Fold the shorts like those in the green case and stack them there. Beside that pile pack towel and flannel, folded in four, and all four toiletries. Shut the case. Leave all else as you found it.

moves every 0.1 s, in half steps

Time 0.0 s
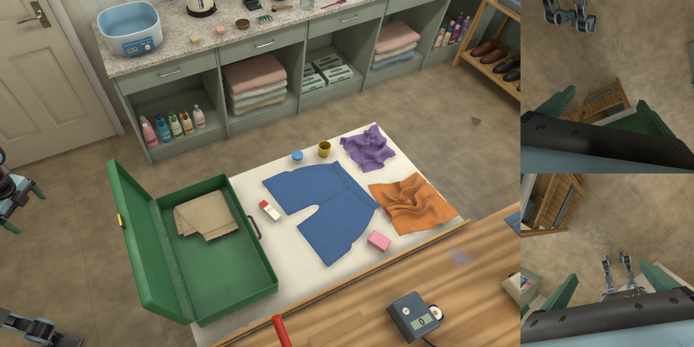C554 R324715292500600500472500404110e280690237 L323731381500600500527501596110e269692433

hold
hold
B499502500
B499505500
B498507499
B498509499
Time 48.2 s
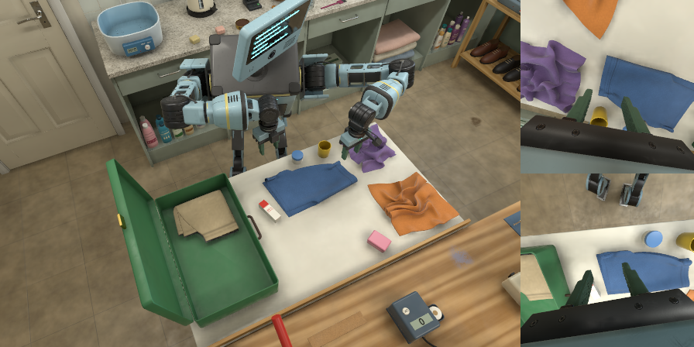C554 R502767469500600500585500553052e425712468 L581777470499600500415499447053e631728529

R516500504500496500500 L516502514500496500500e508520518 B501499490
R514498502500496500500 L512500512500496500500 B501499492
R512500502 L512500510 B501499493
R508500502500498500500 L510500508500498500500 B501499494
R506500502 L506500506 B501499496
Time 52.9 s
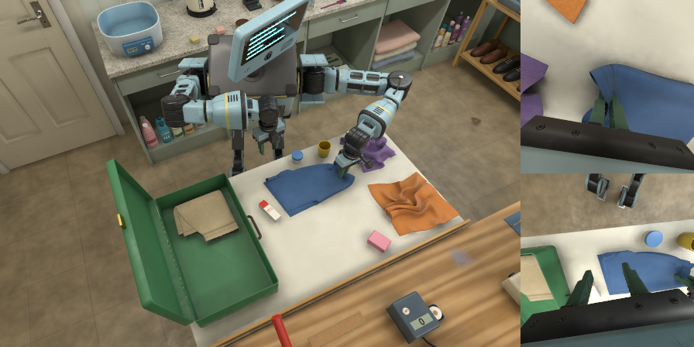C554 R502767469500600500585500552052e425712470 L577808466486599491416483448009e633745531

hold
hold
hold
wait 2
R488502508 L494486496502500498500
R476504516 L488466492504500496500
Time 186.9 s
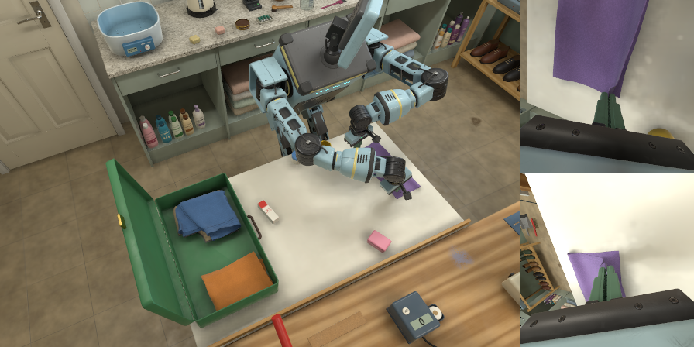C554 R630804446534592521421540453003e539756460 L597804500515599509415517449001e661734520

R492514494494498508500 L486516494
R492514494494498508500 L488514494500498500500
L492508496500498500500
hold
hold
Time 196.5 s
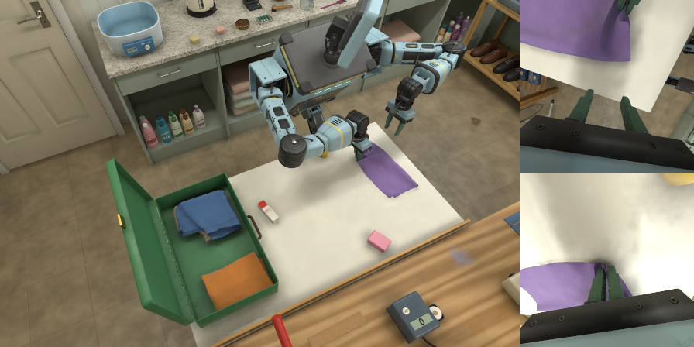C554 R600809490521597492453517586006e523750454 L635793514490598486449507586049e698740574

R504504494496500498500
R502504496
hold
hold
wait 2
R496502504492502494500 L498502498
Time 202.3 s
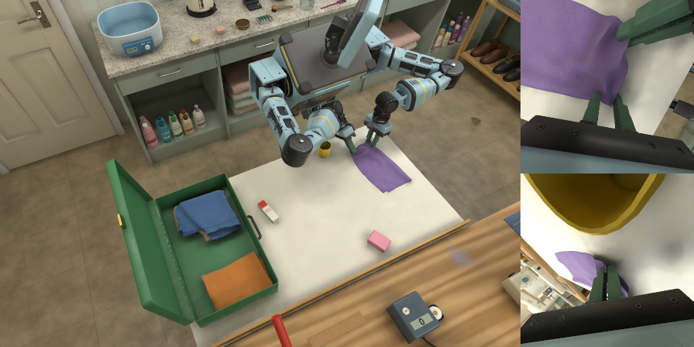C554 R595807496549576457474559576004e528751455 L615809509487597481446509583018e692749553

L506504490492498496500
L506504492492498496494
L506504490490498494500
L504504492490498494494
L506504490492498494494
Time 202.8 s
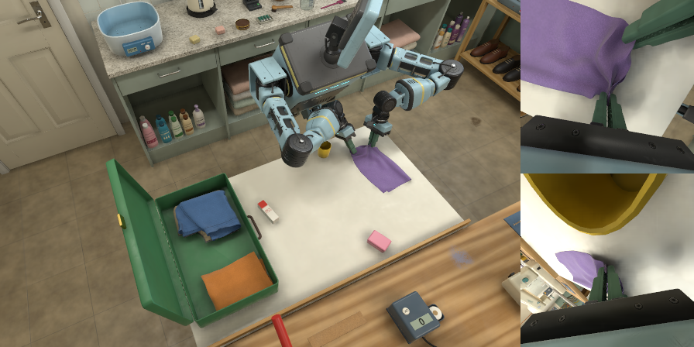C554 R595807496549576458474559576004e528751455 L616809508491596474445517582005e692749553

L506502492496500496495
L506504492498500498500
L504504496
hold
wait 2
R502482494496498500500 L504482494500502500500e502480502
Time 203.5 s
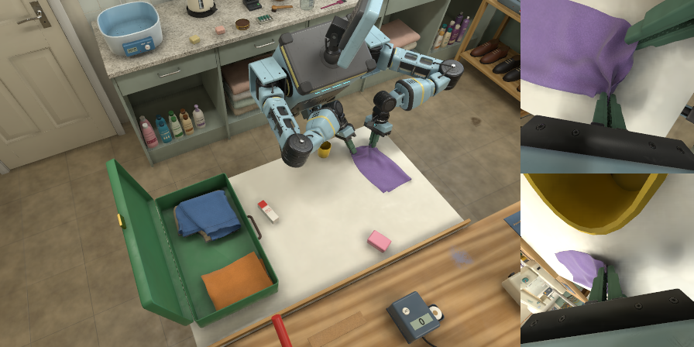C554 R595807496549576458474559576004e528751455 L616809507493596473445519581003e692749552

R504464486492494502500 L508462490502504500500
R504456484492492504500e490454496 L508450488502506502500
R504456484492492504500e490452498 L508448486502506502500
R504454480492492502500 L508448486502506500500
R506454478492492502500 L508450486
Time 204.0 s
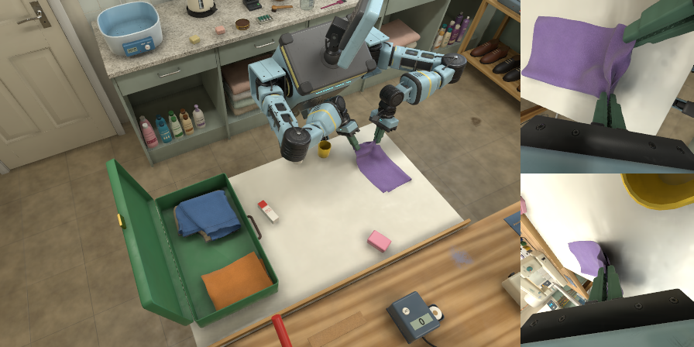C554 R597795492551574456468564570004e525741455 L618796504490596475449517584003e692741554

R506456478492490502500 L510448484500504500500
R508454478492490502500 L510448482
R508452476494492502500 L512448480
R508450472494496502500 L512448480500498498500e494470498
R510448470496496500500 L512448478498494498500e492464498
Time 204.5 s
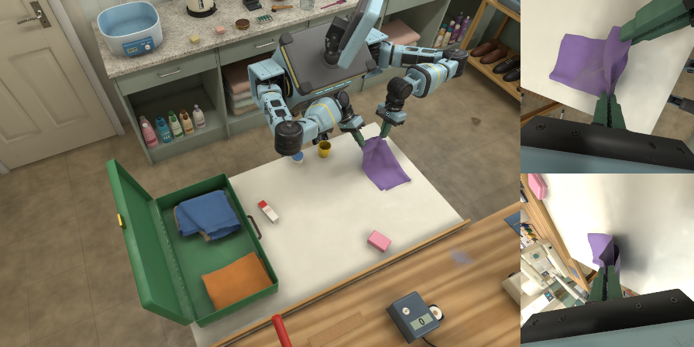C554 R599782486553572455462568563004e519731455 L621782498490596475450517585003e691734554

R512446468496496500500 L514446478498492498500
R512446466496494500500 L516446476498492498500
R512446464496494498500e466472502 L516444474498492498500
R512446462496494498500e468472504 L516444474498490496500
R514444462496492500500 L516444474498490496500
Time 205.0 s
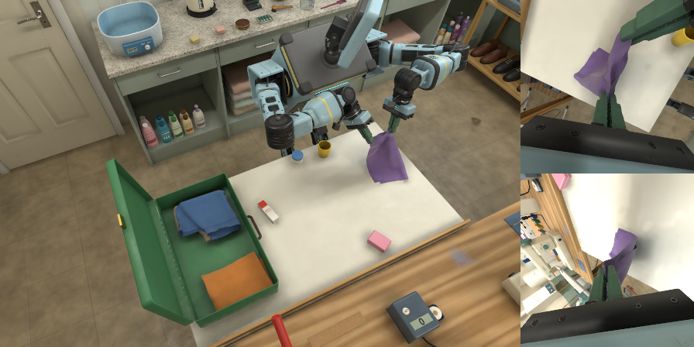C554 R603768477557569456459570558004e511724455 L624768491493596472444520580003e689727553

R514446462496492500500 L516446474496490496500
R514446460496492498500 L516446474496488496500
R514448460496492498500 L516446472496488496500
R514448460496492498500 L516446472498488496500
R516448460494492498500 L514448474498488496500
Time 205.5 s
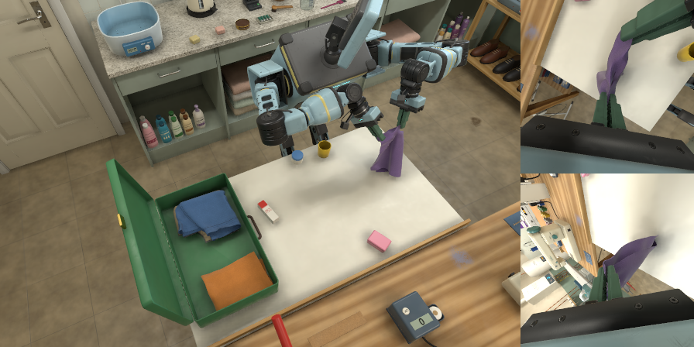C554 R608753468562567459455573552004e505720456 L627753484499595469437523574003e685720550

R516448460494492498500e488484506 L514448474496488496500e482466492
R514450462496492498500 L514448474496488496500
R516450462496490498500 L514448474496488494500
R516452460494490496500 L514450474496488494500
R516450458494490496500 L514450472496488494500
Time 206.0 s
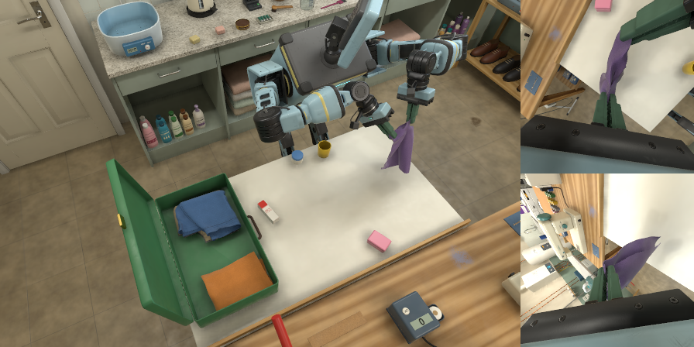C554 R613739458567564463453576544004e503718457 L630739476505594466431528566003e680712547

R516450460494490496500 L514450472496486494500
R518452460496490496500 L514450474494486494500
R518452460496490494500 L514452474494486494500
R518454458494488494500 L514452472494486494500
R518454458494488494500 L514452472496484492500
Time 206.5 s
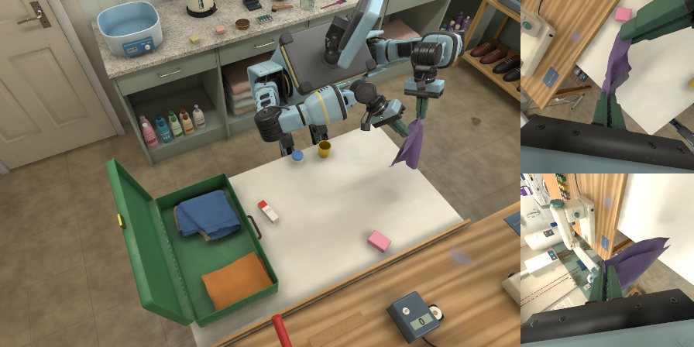C554 R618727450574559467452580537004e505717457 L633727470513592463425533558003e673705544

R520454458496488494500 L514450472496484492500
R520452458496488494500 L514452472496484492500
R518458460494488494500e516496502 L512456472496484492500
R510474474 L508472484
R502492486498498498500 L504490494498496496500
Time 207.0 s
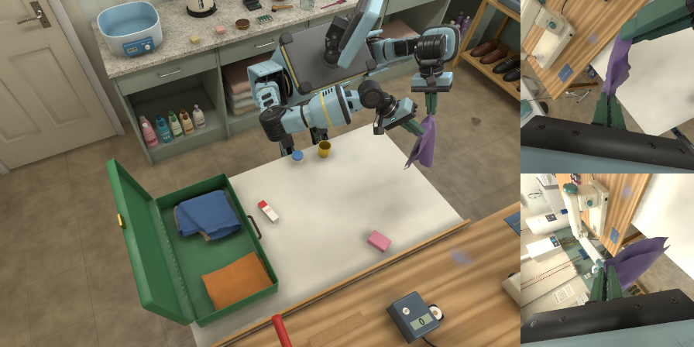C554 R623715440580554474453584527004e509717457 L636714462523590463421540546003e664699539

hold
hold
hold
hold
L502500502
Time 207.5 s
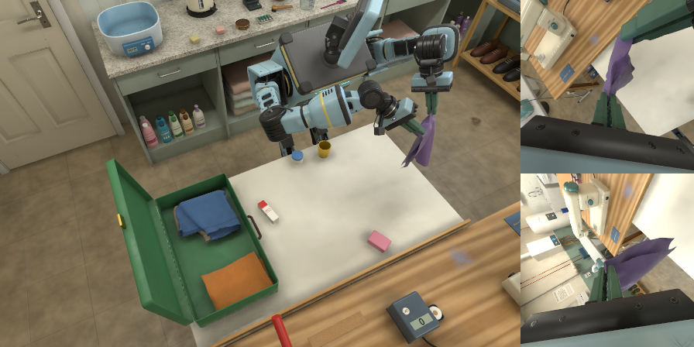C554 R623714440581553475453584527004e509717457 L636714462524589462421541546003e664699539

hold
hold
hold
hold
hold
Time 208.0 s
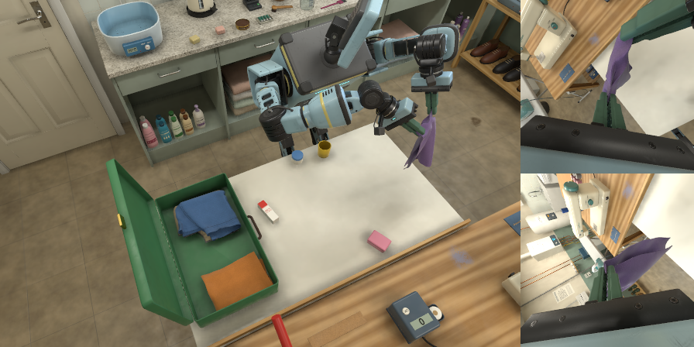C554 R623714440581553475453584527004e509717457 L636714462524589462421541546003e664699540

hold
hold
hold
hold
hold
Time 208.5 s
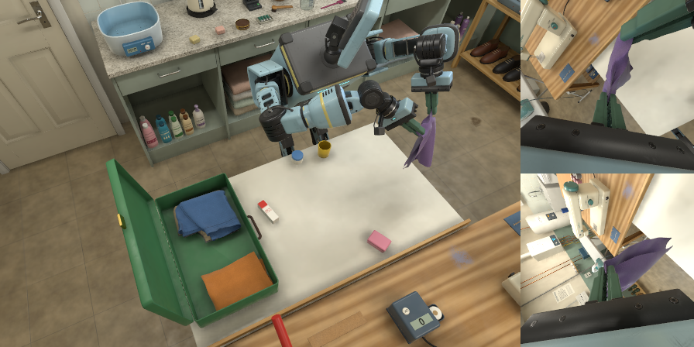C554 R623714440581553475453584527004e509717457 L636714462524589462421541546003e664699540

hold
hold
hold
hold
hold
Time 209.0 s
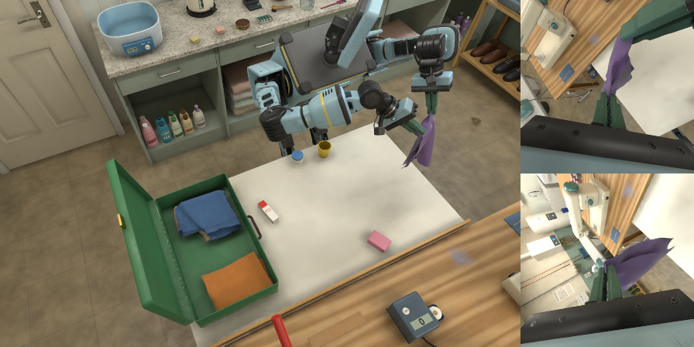C554 R623714440581553475453584527004e509717457 L636714462524589462421541546003e664699540

hold
hold
hold
hold
hold
hold
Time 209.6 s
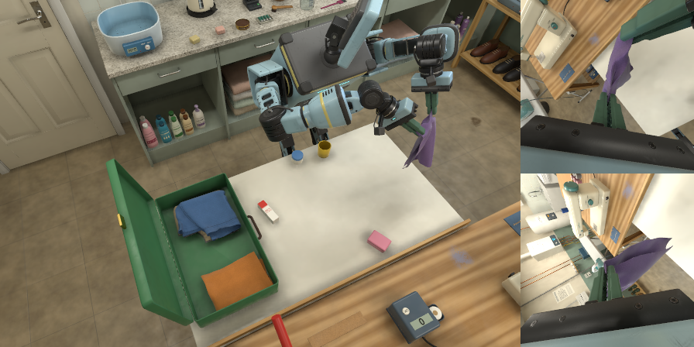C554 R623714440581553475453584527004e509717457 L636714462524589462421541546003e664699540

B500498498
B501495494
R496502494 B503491488
B504486482
B505482477
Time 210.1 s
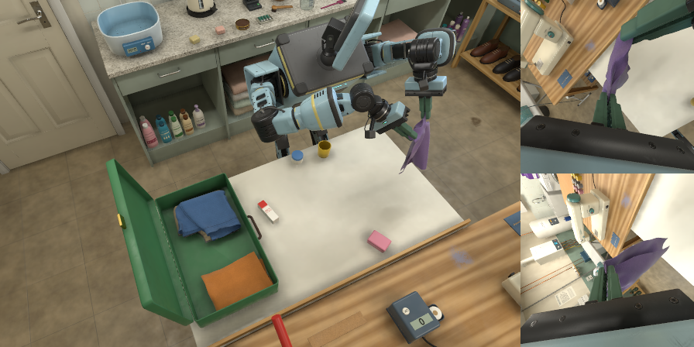C554 R614714434580553472454584529004e502717456 L628714455522589461423540549003e660699533

B506478472
B507474468
B508471464
B509469460
B509466457
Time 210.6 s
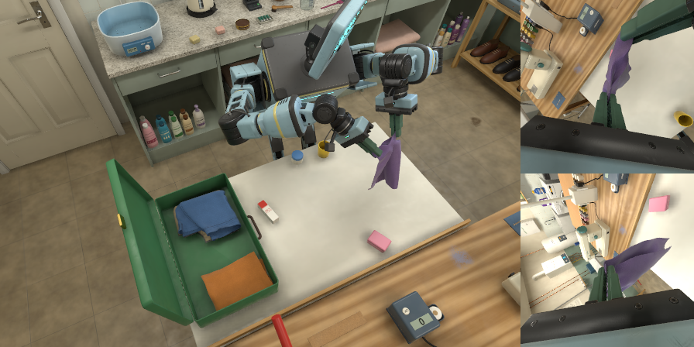C554 R581714417575553461458584535004e475717454 L598714436517589458430540559003e641699511

B509464455
B509463453
B510462452
B510462452
B510462452
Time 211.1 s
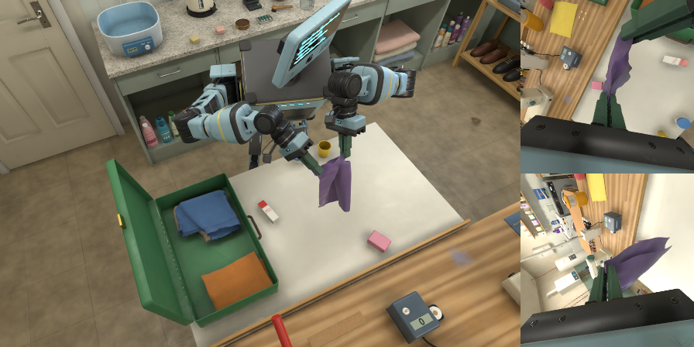C554 R535714401567553448465584542004e437717457 L554714417509589456442541570003e611699483

B509463453
B509464455
B509466457
B508469461
B507472464
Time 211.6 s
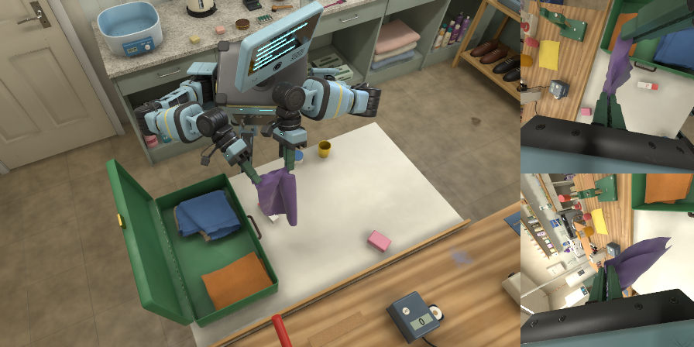C554 R490714395558553438472584547004e403717466 L512714407502589455454541579003e578699462

B507475468
B506479473
B505483478
B504487483
B503491488
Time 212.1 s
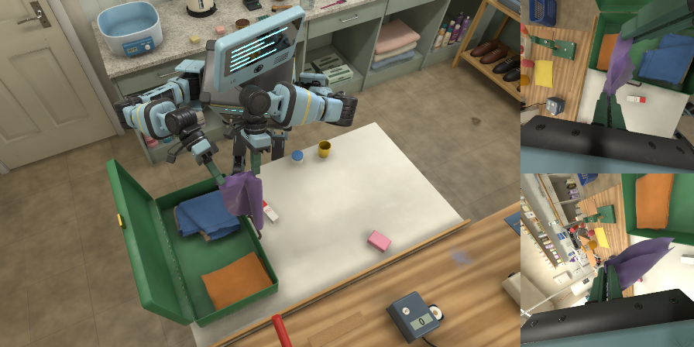C554 R467714394552553433477584549004e384717473 L490714405498589455461541583003e558699453

B501495494
hold
hold
hold
hold
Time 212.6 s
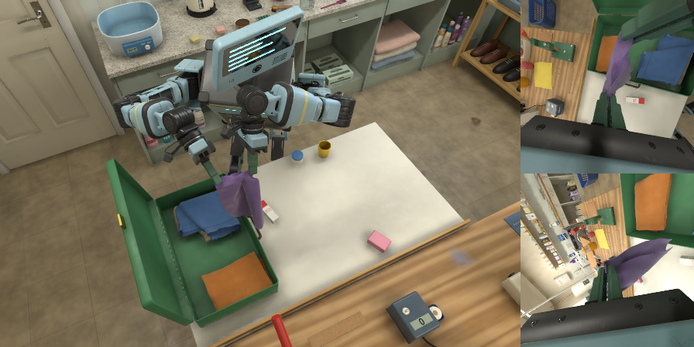C554 R465714394552553433477584549004e382717474 L488714405498589455461541583003e556699452

hold
hold
hold
R500500500500500500500 L500500500500500500500
hold
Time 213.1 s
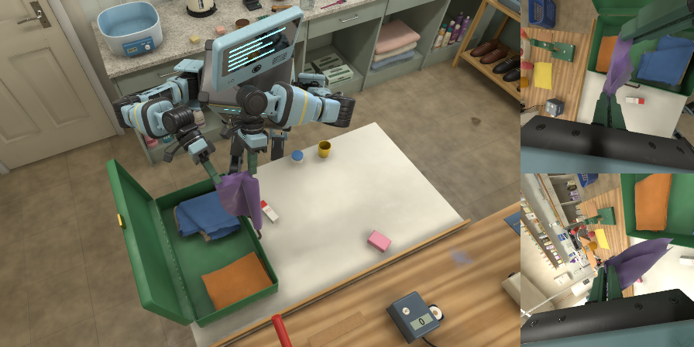C554 R465714395552553433477584549004e382717474 L488714405498589455461541583003e556699452

hold
hold
hold
hold
hold
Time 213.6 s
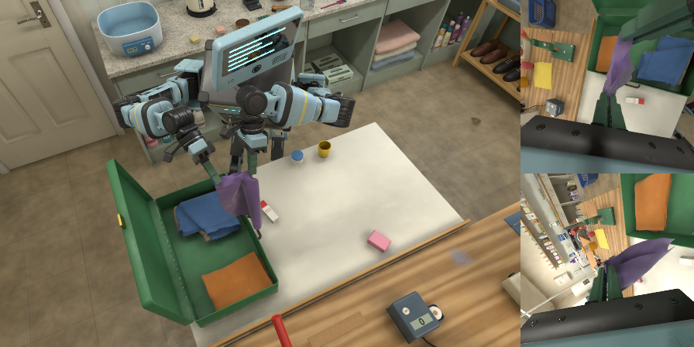C554 R465714395552553433477584549004e382717474 L488714405498589455461541583003e556699452

hold
hold
hold
hold
hold
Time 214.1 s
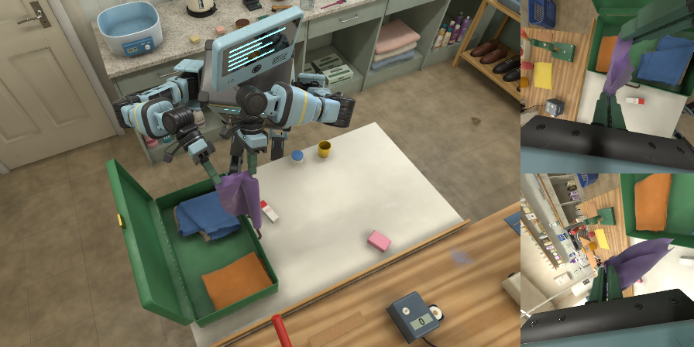C554 R465714394552553433477584549004e382717474 L488714405498589455461541583003e556699452

hold
hold
R474500484 L476500486
R448502470 L450502472
R436504463500502500500 L440504466498500498500
R440506466 L444504468
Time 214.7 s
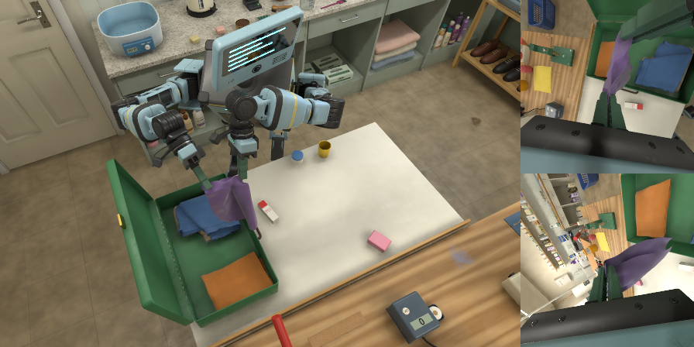C554 R457715389551553433477584549004e379719475 L479715400498589455462541583003e546699452

R450506472 L454506472
R456506474 L462508476498500500500
R464508478 L468508480
R470512482 L474510482
R476518486 L480516486
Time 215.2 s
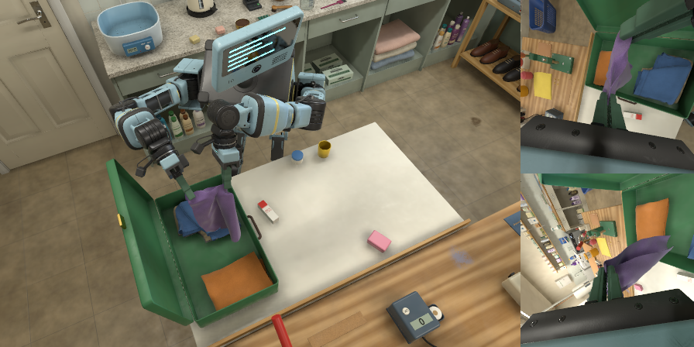C554 R447717384551553433477584549004e377723475 L470717394498589454462541583003e533700452

R482524488 L486524490
R484536490 L490536490
R486546492 L490546490
R488552492 L490552492502498500500
R490554492 L494554494
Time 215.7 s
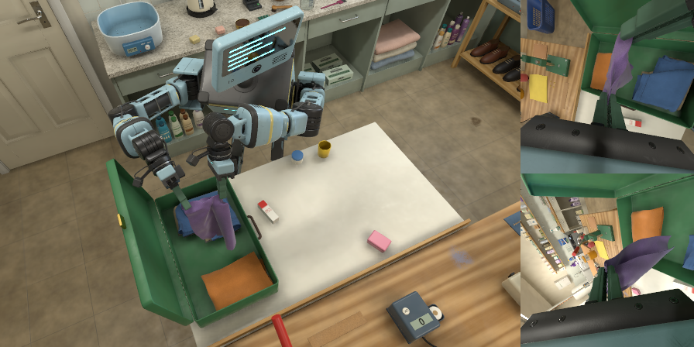C554 R442727381551553433477584549004e374729475 L465727392498589455461541583003e532705449

R492554494 L498552494
R496550494 L502548494
R502544490 L506542490
R506538484e504510494 L510538486
R510534474498502500500 L516534476
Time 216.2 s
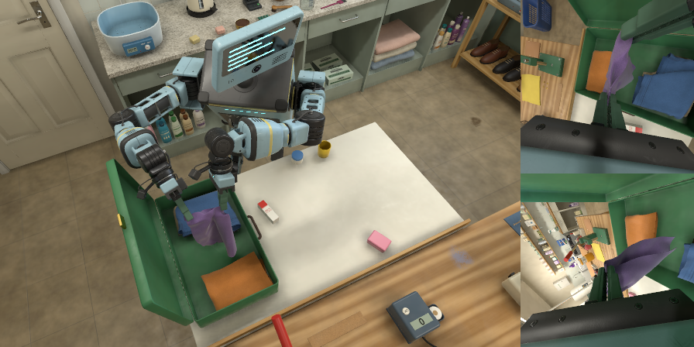C554 R442740378551553433477584549004e372735475 L465740389498589455461541583003e534711445

R514532468496502500500 L520534468498500498500
R518534462496502498500 L524534462
R520532458496502498500 L524532458498500498500
R520532458496500498500 L524532458498500498500
R520532458496500498500 L524532460496500498500
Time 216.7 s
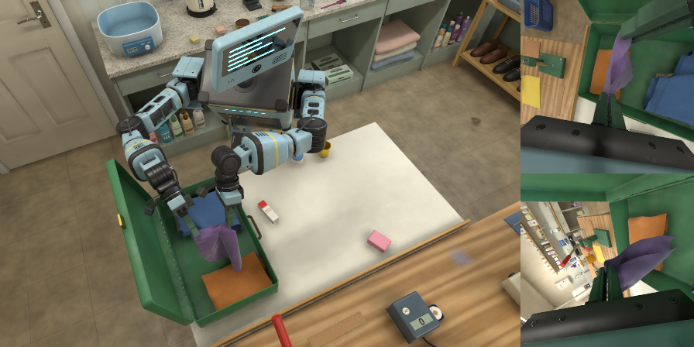C554 R447748368552551431478586547004e379740470 L470748379499589454462543582003e536716443

R518532460494502498500 L524534462
R518534464 L524534464496498498500
R518534464496502500500 L522534464
R516536464496502498500 L522534464496500498500
R516536464496502498500 L522536464496500498500
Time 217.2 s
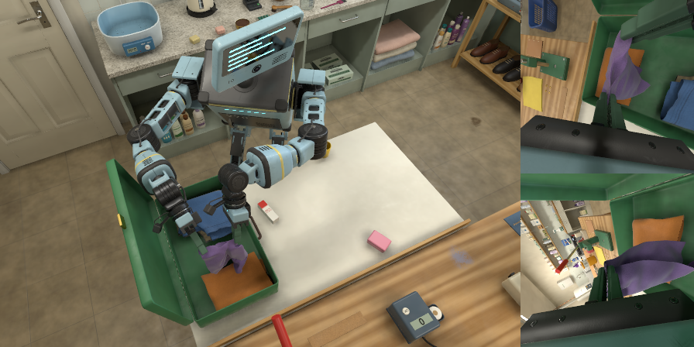C554 R452758358552547429480588544004e389745465 L475757369500587451462545581003e538722441

R518536464496502500500 L524536464496500498500
R518534462496502500500 L524536464496500498500
R518534462496502498500 L524536464496498496500
R518536462496502498500 L524536464496498496500
R516534464494502500500 L522536466496500498500
